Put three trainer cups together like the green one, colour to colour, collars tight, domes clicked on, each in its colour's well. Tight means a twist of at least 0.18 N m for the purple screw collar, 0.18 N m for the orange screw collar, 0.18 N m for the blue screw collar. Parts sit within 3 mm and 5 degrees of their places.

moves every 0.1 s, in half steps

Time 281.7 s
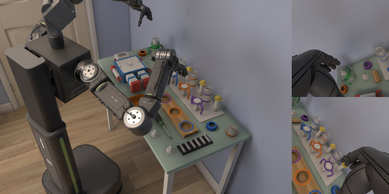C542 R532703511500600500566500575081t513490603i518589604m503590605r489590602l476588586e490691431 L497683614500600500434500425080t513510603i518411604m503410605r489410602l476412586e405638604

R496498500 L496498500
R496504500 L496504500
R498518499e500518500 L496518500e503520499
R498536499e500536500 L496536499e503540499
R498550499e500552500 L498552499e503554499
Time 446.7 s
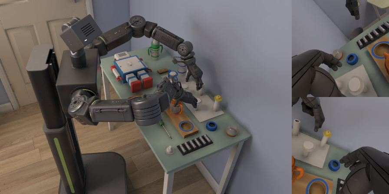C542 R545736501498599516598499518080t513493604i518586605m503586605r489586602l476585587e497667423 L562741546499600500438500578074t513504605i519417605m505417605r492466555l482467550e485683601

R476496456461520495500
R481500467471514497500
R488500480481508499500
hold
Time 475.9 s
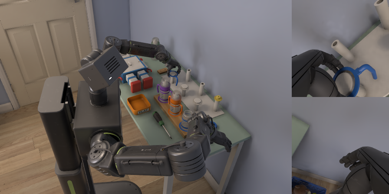C542 R572736436500600500600500510080t513493604i518586605m503586605r489586602l476585587e526662367 L542766605500600500410500456057t513496605i520426606m505426606r491466556l482467550e451700576

Lt500495500i499501500m500502499r500500499l501500499
Lt500491500i499503500m500503499r500500497l501500498
hold
Lt500492500i500505500m500505500l501500498
L499476497t500492500r500500498l501500498
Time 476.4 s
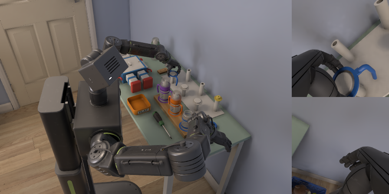C542 R572736436500600500600500510080t513493604i518586605m503586605r489586602l476585587e526662367 L542766605500600500410500456056t513495605i520426606m505426605r491466553l483467548e451700576

L500440496500498500500m500505500r500500498
L506402490500496500500t500491500r500500498l500500498
L514378480500496500500r500500498l500500498
L528370466500494500500
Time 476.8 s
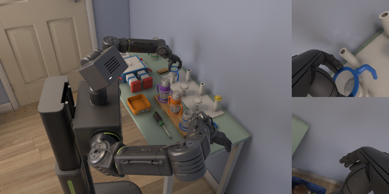C542 R572736436500600500600500510080t513493604i518586605m503586605r489586602l476585587e526662367 L543754604500600500411500455056t512495605i520427606m505426605r492466551l482467546e449700576

L544374449500494500500t501491500r500500498l500499498
L560390431500494500500
L574408417500492500500
L582428406500492500500r500499499l500499499
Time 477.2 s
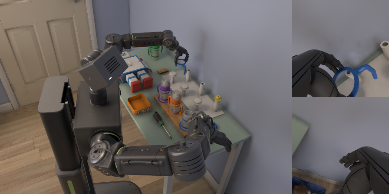C542 R572736436500600500600500510080t513493604i518586605m503586605r489586602l476585587e526662367 L552736594500600499412500452056t513495605i520427606m505426605r492466549l482466544e456696576

L590446398
L590458392500494500500
L585466383500494500500
L573468376500492500500r500499499
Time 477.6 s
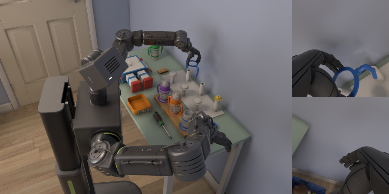C542 R572736436500600500600500510080t513493604i518586605m503586605r489586602l476585587e526662367 L567728578500600500414499448056t513495605i520427606m505426605r492466548l482465543e471688573

L558470368
L537470362501494498500
L517468358501494498500e558460467
L494468358501494498500e544444466
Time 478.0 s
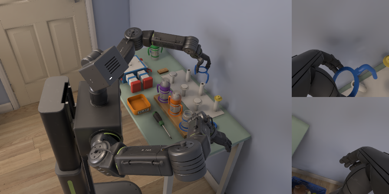C542 R572736436500600500600500510080t513493604i518586605m503586605r489586602l476585587e525662367 L575723556500600500417500445056t513495605i520427606m505426605r492465547l482465543e483683568

L472470360500494500500e529428464
L451472362500492500500e519418462
L436476367e510412459
L430488373499492502500e509414454
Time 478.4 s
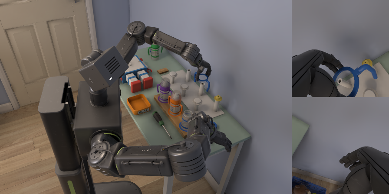C542 R572736436500600500600500510080t513493604i518586605m503586605r489586602l476585587e525662367 L569719533501600500419501442056t513495605i520427606m505426605r492465547l482465543e486671562

L426508378499492502500e514420448
L429534386497492501500e526436446
L435564397497494501500e539450440
L447594417499494502500e552472443
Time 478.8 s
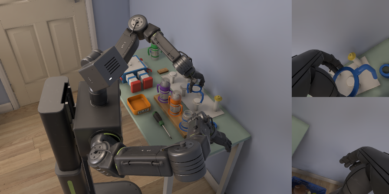C542 R572736436500600500600500510080t513493604i518586605m503586605r489586602l476585587e525662367 L558723514501600500421501438056t513495605i520427606m505426605r492465547l482465543e490659554

L460618439499494502500e566502448
L472626461499494502500e569528461
L483622478497494501500e565544472
L489596489
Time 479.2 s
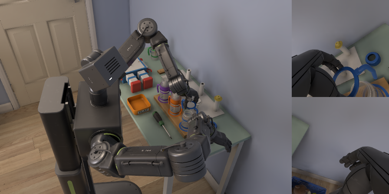C542 R572736436500600500600500510080t513493604i518586605m503586605r489586602l476585587e525662367 L554743506500600500424500436056t513495605i520427606m505426605r492465547l482465543e500661547

L493558495
hold
hold
hold
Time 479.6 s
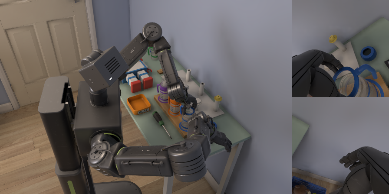C542 R572736436500600500600500510080t513493604i518586605m503586605r489586602l476585587e525662367 L553750505500600500424500435056t513495605i520427606m505426605r492465547l482465543e504665546

hold
hold
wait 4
L497508501501500503500
L497520501503500503500
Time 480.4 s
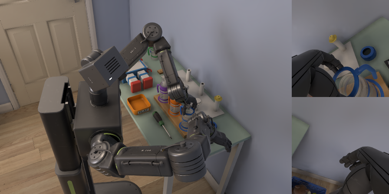C542 R572736436500600500600500510080t513493604i518586605m503586605r489586602l476585587e525662367 L553751505499600500424499435056t513495605i520427606m505426605r492465547l482465543e504665546

L497530501
L498536499
L498532499
L498524499
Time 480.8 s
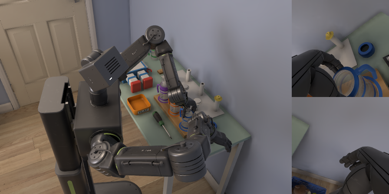C542 R572736436500600500600500510080t513493604i518586605m503586605r489586602l476585587e525662367 L553756505498600501424499435056t513495605i520427606m505426605r492465547l482465543e507668545

L497516501
L497510501
hold
hold
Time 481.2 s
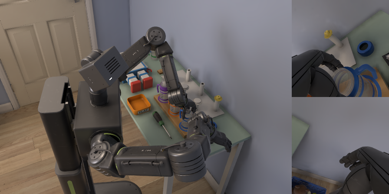C542 R572736436500600500600500510080t513493604i518586605m503586605r489586602l476585587e525662367 L553758506498600501424499435056t513495605i520427606m505426605r492465547l482465543e507669545

hold
hold
L498500499t500496500i500502500m500503500
L498502499t499500500i500501500m500501500
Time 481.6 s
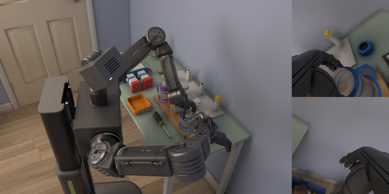C542 R572736436500600500600500510080t513493604i518586605m503586605r489586602l476585587e525662367 L553758506499600501424499435056t513495605i520426606m505426605r492465547l482465543e508669545

Lt500501500i500499500m500499500
L498498499t500501500i500498500m500498500
L498496499t500502500i500497500m500497500
L498490499t500503500i500497500m500497500
L498466499500502500500t500506500i500494500m500494500r500501503l500500502e487476501
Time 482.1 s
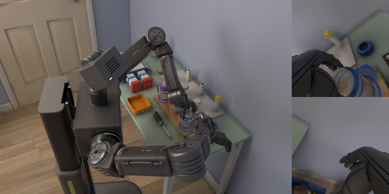C542 R572736436500600500600500510080t513493604i518586605m503586605r489586602l476585587e525662367 L553758506498600501424499435062t512498605i520424606m505423605r492465547l482465543e507669545

L501438503500508500500l500501503
L515416512500520500500i500496500r500502504l501502503
L533412526500534500500t500497500i500502500m500503500r500501506l501502505e439480547
L555426541500542500500t500491500i500509500m500510500e442518565
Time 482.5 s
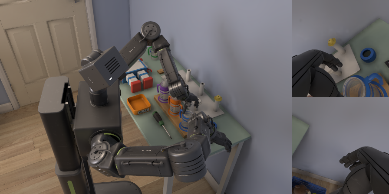C542 R572736436500600500600500510080t513493604i518586605m503586605r489586602l476585587e525662367 L555747507498600501418499442071t512502605i520419606m505419605r492467552l482467547e501664548

L574448557501548498500t500489500i500511500m500512500l500500503e452558572
L585474568499548497500t500490500i500510500m500507500e465580568
L591492575501548498500t500497500i500504500m500505500e476586555
L592506577501548498500t500497500i500503500
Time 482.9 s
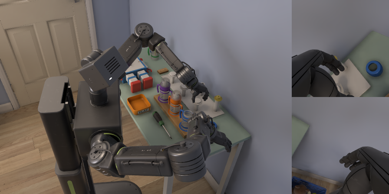C542 R572736436500600500600500510080t513493604i518586605m503586605r489586602l476585587e525662367 L568741517498600500406499466048t513491605i520431606m505430605r492467555l482467550e494674559

L593514575499548497500
L592520573499548497500t500493499i499504499m500504499r500499498l500499499
L592522573500548496500t500501500i500501500m500501500r500499500l500499500
L592522571500550496500t500501500l500500501
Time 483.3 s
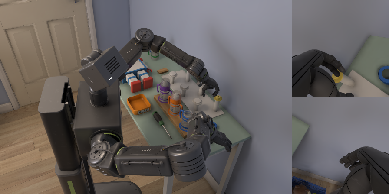C542 R572736436500600500600500510080t513493604i518586605m503586605r489586602l476585587e525662367 L583743529498600500400498493041t513487604i520434605m505434605r492466554l482467549e495681561

L592524571500548496500t500502500r500500501
L583528563500544496500m500499500
L569530553500538496500
L545522533499526497500
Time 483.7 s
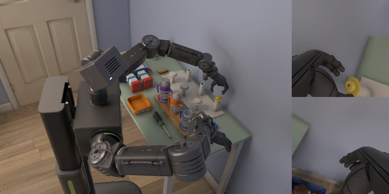C542 R572736436500600500600500510080t513493604i518586605m503586605r489586602l476585587e525662367 L597748540499600500402499518044t513489604i520433606m505433605r492466555l482467551e502690557

L522514515
hold
L501500498501502498500
hold
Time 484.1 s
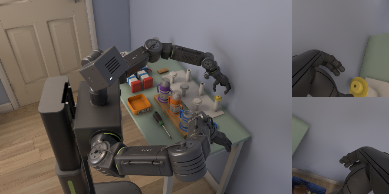C542 R572736436500600500600500510080t513493604i518586605m503586605r489586602l476585587e525662367 L601749542500600500403500525044t513489604i520433606m505432605r492466555l482467551e505693555

hold
hold
L496514494
L495528491t500497500i500503500m500503500
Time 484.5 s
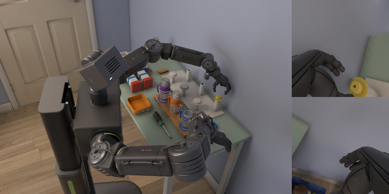C542 R572736436500600500600500510080t513493604i518586605m503586605r489586602l476585587e525662367 L601751542500600500403500525044t513489604i520433606m505432605r492466555l482467551e505693555

L495534491t500495500i500505500m500505500
L498532495t500495500i500505500m500505500
L497528497t500495500i500506500m500505500
L497526497t500496500i500506500m500505500e507508492
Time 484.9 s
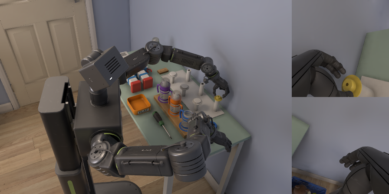C542 R572736436500600500600500510080t513493604i518586605m503586605r489586602l476585587e525662367 L600756541500600500403500525032t513484604i520440606m505439605r492466555l482467551e506696555

L498518499t500496500i500506500m500505500
L498512499t500496500i500506500m500505500
Lt500496500i500506500m500505500
Lt500496500i500507500m500505500
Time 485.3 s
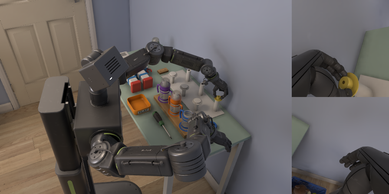C542 R572736436500600500600500510080t513493604i518586605m503586605r489586602l476585587e525662367 L600758541500600500403500525021t513480605i520446606m505445605r492466555l482467551e506696554

Lt500495500m500505500
Lt500501500i499501499m500505500
Lm500506500
Lt501494499i499506499m500501499l500500499
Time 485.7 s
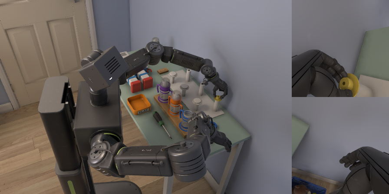C542 R572736436500600500600500510080t513493604i518586605m503586605r489586602l476585587e525662367 L600758541500600500403500525020t512481605i520448605m505450606r492466555l482467551e506696554

Lt501487497i499508498m500501498r500500498l500500498
Lt501486497m500501498l501500498
L497500497t501488497r500500497l501500498
Li499507498m500504499l501500498
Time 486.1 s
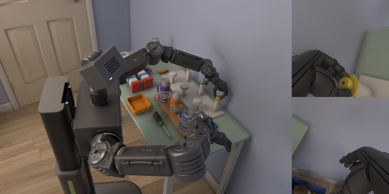C542 R572736436500600500600500510080t513493604i518586605m503586605r489586602l476585587e525662367 L600759541500600500403500525017t512479604i520449606m505448605r492466553l483467548e506696554

Lt502489498r500500498l500500498
L497498497i499508498r500500498l500500498
Lt503488498r500500498l500500498
Lt503488497r499500498
Lt503487497r499500498l500499498
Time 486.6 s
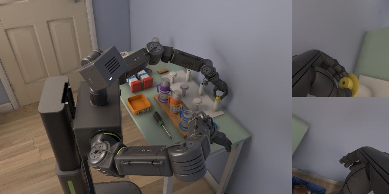C542 R572736436500600500600500510080t513493604i518586605m503586605r489586602l476585587e525662367 L600758541500600500403500525017t512479605i521449606m506449605r492466550l482467545e506696554

L496482499500504500500i498508497r500500498
L496452499500514500500r500499498
L498420499500522500500i498509497l500499499
L496400499500528500500t503487497m499504498
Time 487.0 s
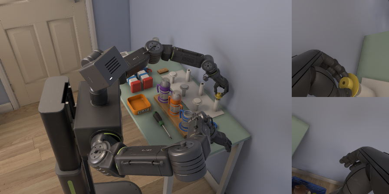C542 R572736436500600500600500510080t513493604i518586605m503586605r489586602l476585587e525662367 L600751541500600500405500532017t512479605i521449606m506449605r492465548l482466544e506695555

L496392499500532500500
L493388495500532500500t503486497r500499499l500499499
L481392484500534500500t503485496e500462494
L458400466500534500500i497510496
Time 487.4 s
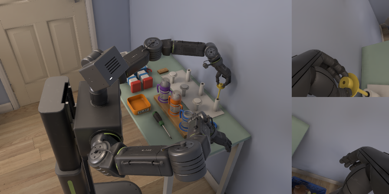C542 R572736436500600500600500510080t513493604i518586605m503586605r489586602l476585587e525662367 L599733540500600500413500549017t513478605i521449606m505449605r492464547l482465543e506690554

L432414449500536500500t503486496
L410432434500538500500
L396452425500540500500
L390468418499540502500e442486537
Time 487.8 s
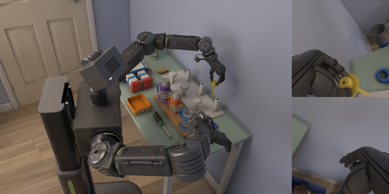C542 R572736436500600500600500510080t513493604i518586605m503586605r489586602l476585587e525662367 L585722530501600501425500566017t513478605i520449606m505449605r492464547l482465543e498685560

L387478415499542502500
L384484411499542502500
L383494411499542502500
L384502411499540502500
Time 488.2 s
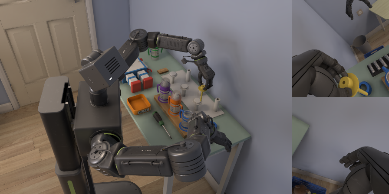C542 R572736436500600500600500510080t513493604i518586605m503586605r489586602l476585587e525662367 L567720516501600501443500582017t513478605i520449606m505449605r492464547l482465543e489684565

L394520419499538502500t501486497i498511497r500499500
L412540435499534504500
L439564454499532504500e493522508
L465586473499532502500e509526499
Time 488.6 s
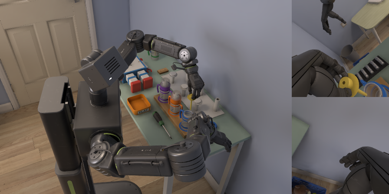C542 R572736436500600500600500510080t513493604i518586605m503586605r489586602l476585587e525662367 L554727506500600501460500591017t512478605i520449606m505449605r492464547l482465543e485687568

L484600487499532502500e517528496
L491602494499532502500
L494582498498526499500
L496550499
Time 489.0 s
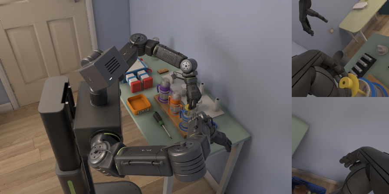C542 R572736436500600500600500510080t513493604i518586605m503586605r489586602l476585587e525662367 L553742505500600500475500597017t512478605i520449606m505449605r492464547l482465543e487692567

hold
Lt503486496i498512495m501503499
hold
hold
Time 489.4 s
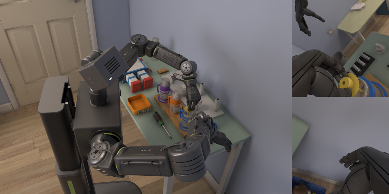C542 R572736436500600500600500510080t513493604i518586605m503586605r489586602l476585587e525662367 L553744505500600500477501597017t512479605i521450606m506449605r492464547l482465543e487693567

L499510497
L499520497
L499526497
L498524499
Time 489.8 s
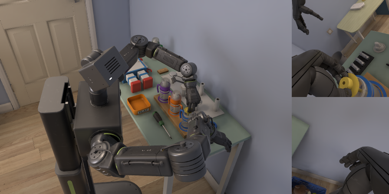C542 R572736436500600500600500510080t513493604i518586605m503586605r489586602l476585587e525662367 L553747505500600500477500597017t512479605i521450606m506449605r492464547l482465543e488694567

L498520499
L496518499
L496514499
L498510499t504486497i497511497m500502500
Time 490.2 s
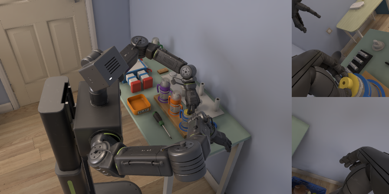C542 R572736436500600500600500510080t513493604i518586605m503586605r489586602l476585587e525662367 L553750505500600500477500597017t512479605i521450606m506449605r492464547l482465543e488695567

hold
hold
hold
L499502497t502489497i498509497
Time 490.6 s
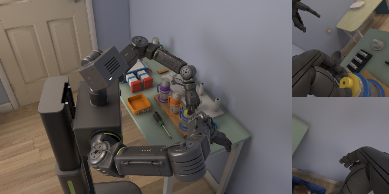C542 R572736436500600500600500510080t513493604i518586605m503586605r489586602l476585587e525662367 L553751505500600500477500597017t513479605i520449606m506449606r492464547l482465543e488695567

Lt501496499i499503499m500501500
Lt500501500i500499500m500499500
L498500499t500501500i500498500m500498500
L498498499t500501500i500498500m500497500
L498492499t500502500i500497500m500497500
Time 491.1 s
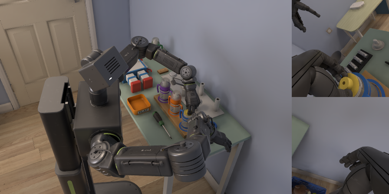C542 R572736436500600500600500510080t513493604i518586605m503586605r489586602l476585587e525662367 L553751505500600500477500597021t512481605i520448606m506447606r492464547l482465543e488695567

L497468497t500505500i500493500m500493500r500501501l500501501
L494444493502498501500t500508500i500488499m500490500r500500503l501502502
L485440479t500504500i500491499r500501504l500501503
L473456464500496500500t500497499i500499499m500499499r500503504l501502503e498478499
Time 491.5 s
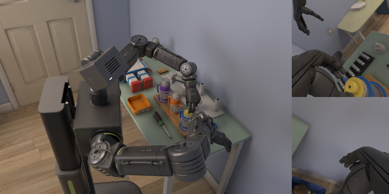C542 R572736436500600500600500510080t513493604i518586605m503586605r489586602l476585587e525662367 L553745504500600500476500597037t512487605i520437606m506438606r492464550l482466544e488693567

L459488441500494500500t500500499i500497500m500497500r500502504l500501504e503486497
L447518423500492500500t500506500i500492500m500492500r500501504l500500503e509494495
L438542411500492500500l500500503e516500491
L437558409500492500500e527504485
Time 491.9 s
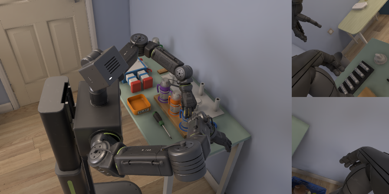C542 R572736436500600500600500510080t513493604i518586605m503586605r489586602l476585587e526662367 L545745493500600501472499596047t512490605i520431606m506431606r492466554l482467549e488692567

L437566409498492499500r500500501e537508478
L437572409497494501500
L438576411497494501500
L441578416497492501500
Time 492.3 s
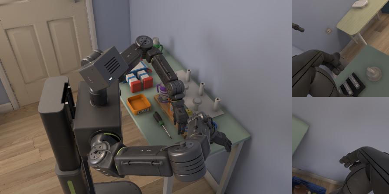C542 R572736436500600500600500510080t513493604i518586605m503586605r489586602l476585587e525662367 L536757479500600501468499595050t512492605i520429605m506430605r492466555l482467550e495693563

L450578431498492499500
L461572446498494499500
L475550466498496499500
hold
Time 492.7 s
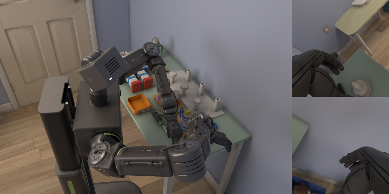C542 R572736436500600500600500510080t513493604i518586605m503586605r489586602l476585587e525662367 L529769469500600500465500594050t512492605i520429605m506430605r492466555l482467550e502700558

hold
hold
L499500497
hold
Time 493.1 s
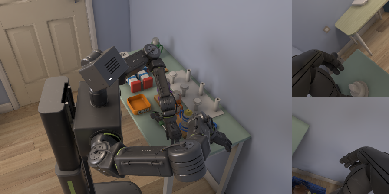C542 R572736436500600500600500510080t513493604i518586605m503586605r489586602l476585587e525662367 L529770468500600500464500593050t512492605i520429605m506430605r492466555l482467550e502701558

hold
L500514500
L500530500t500498500i500503500m499503500
L500548500t500495500i500505500m499505500
